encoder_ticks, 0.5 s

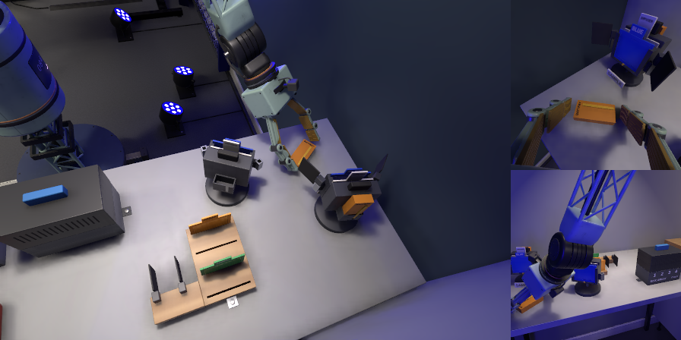R joints 32 54 100 46 -21 -27, 846 -607 30, 41 -56 -72, -81 -59 0, 121. Torso joints 153. Camera 491 -982 714, 25 44 -86, 94 -34 10
2408,2660,3188,2567,1805,1742,121,153

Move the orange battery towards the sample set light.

2408,2660,3187,2568,1805,1741,73,153
